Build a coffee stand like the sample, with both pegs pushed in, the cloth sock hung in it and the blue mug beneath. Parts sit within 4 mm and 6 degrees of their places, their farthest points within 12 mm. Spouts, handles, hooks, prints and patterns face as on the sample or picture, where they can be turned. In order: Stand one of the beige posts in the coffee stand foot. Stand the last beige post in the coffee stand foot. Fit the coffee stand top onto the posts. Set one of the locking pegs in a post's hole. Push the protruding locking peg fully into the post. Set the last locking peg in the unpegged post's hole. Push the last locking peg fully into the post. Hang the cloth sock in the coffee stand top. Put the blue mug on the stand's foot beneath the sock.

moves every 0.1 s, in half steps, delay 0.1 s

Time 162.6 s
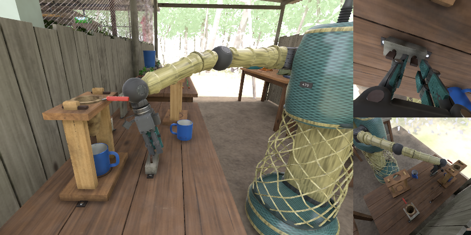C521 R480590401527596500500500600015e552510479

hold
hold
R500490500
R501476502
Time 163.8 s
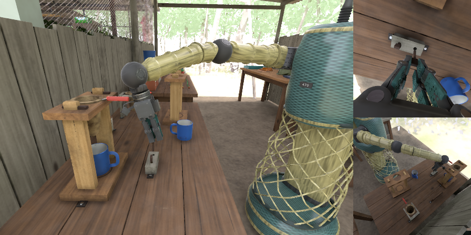C521 R480577401527596500499500600015e552503481

hold
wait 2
R501502502
hold
hold
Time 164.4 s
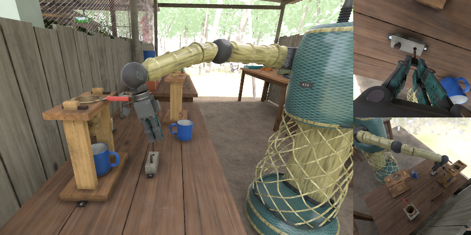C521 R480577401527596500499500600015e552503481

hold
R511482512499500506500
R524464525501500512500e479406574
R530454540501502517500e484384588
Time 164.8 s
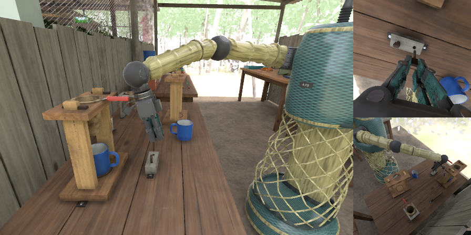C521 R483573404521598501500500600015e549493489

R536460543501502522500
R537464545502502526500
R539462551503502530500
R542460558503502533500
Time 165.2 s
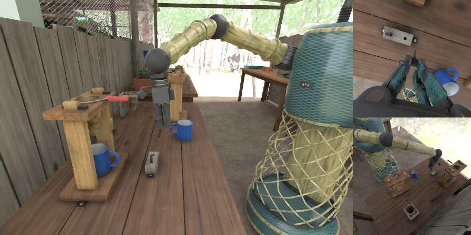C521 R490566413503600501501499600015e550467507

R543460560503502533500
R543462560504502535500
R540464560504502535500
R542462561504502535500
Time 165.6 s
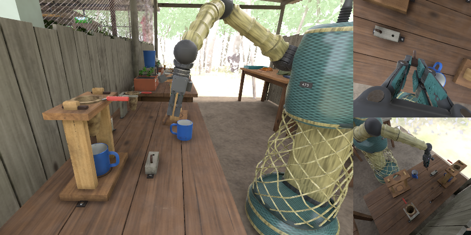C521 R499558427476597503503498600015e559443519

R540458563504502535500
R541456564504502535500
R541454567504504535500
R539452571504504535500
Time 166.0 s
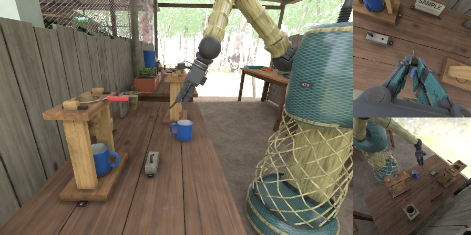C521 R509547443448585505506498600015e577421520

R537452575505504534500
R536454581505504536500
R537458585505504536500
R537462588504504535500
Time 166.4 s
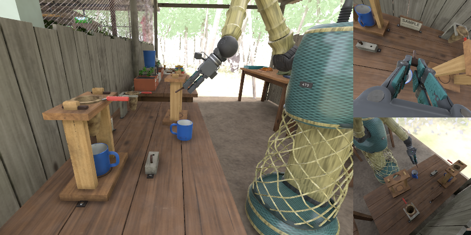C521 R517538462427568508509497600015e596405519

R532464589504504535500
R529468591505502536500
R526472591503504538500
R521478590503504538500e483504543
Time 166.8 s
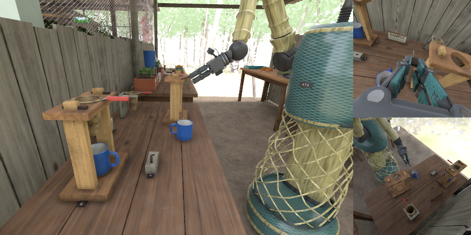C521 R523532479414550510511498599015e603399525

R504494588505504536500e431538578
R487514582503504533500e394570601
R478536557501502524500e394580576
R478546527e421566525
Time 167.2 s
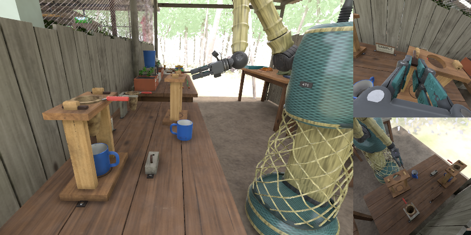C521 R521536497405529512512500599015e586410543

R485530504e459536496
R495508496501502502500e486512495
hold
hold
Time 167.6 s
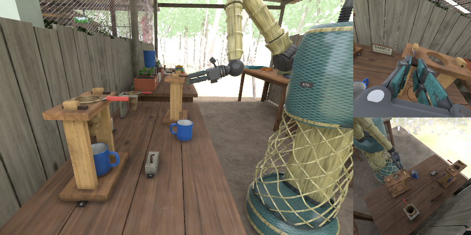C521 R520538497405527513513499599015e581415543

hold
hold
hold
R500500497
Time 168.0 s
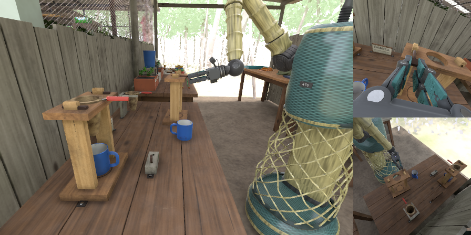C521 R520538497405527513513499599015e581415543

R500500497
hold
hold
hold
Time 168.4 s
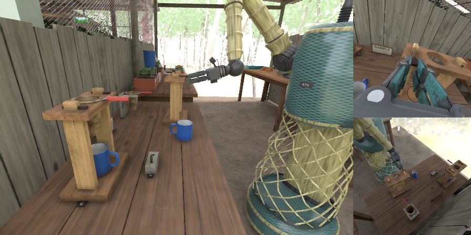C521 R520538496405527513513499599015e581415542

R498506501
R500510503501500502500
R497508502
R494504502
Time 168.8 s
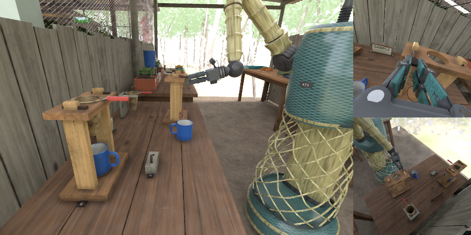C521 R520540497405527513513499599015e579416542

R491500502
R491500502
R490500500
R492500499
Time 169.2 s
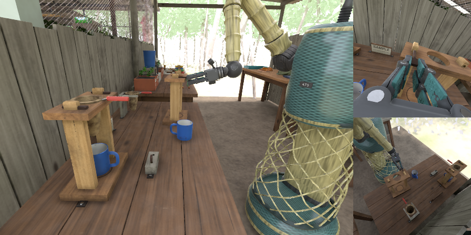C521 R518540497405527513513499599015e579417542

R493498500
R491500502
R496500501
hold
